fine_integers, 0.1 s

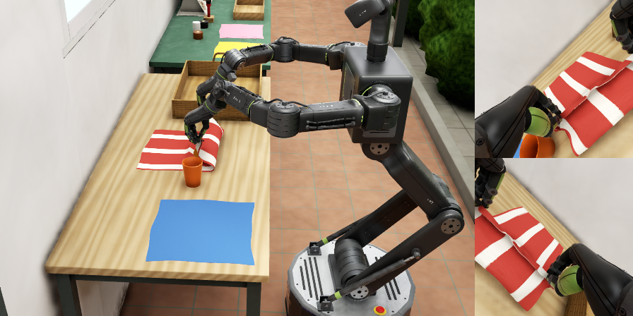R 584 -197 113, 0 -1 -100, 100 8 0, 0, tips 17 40 122, 20 51 125, 6 47 126, -13 47 121, -28 49 109. L 611 24 115, 0 -1 -100, -97 26 0, 0, tips 19 -42 122, 22 -54 127, 4 -41 123, -12 -47 122, -28 -49 110. Base. Camera 505 1758 1061, -2 -86 -51, -100 1 1
58363,-19656,11254,21278,23058,-66,0,1660,4012,12235,2048,5146,12534,560,4687,12570,-1255,4681,12148,-2757,4911,10922,61083,2425,11503,19087,-24890,139,0,1892,-4189,12212,2222,-5361,12662,388,-4139,12276,-1245,-4719,12184,-2803,-4924,10953,0,0,0

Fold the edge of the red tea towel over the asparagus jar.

60257,-19921,9212,21258,23015,2,0,1948,6970,10669,1911,3170,11567,483,3588,11923,-1255,4676,12148,-2742,4970,10918,63001,2079,9539,19131,-24912,207,0,2004,-7051,10616,1843,-2930,11530,549,-3772,11995,-1244,-4715,12185,-2796,-4920,10953,-3,-2,-1
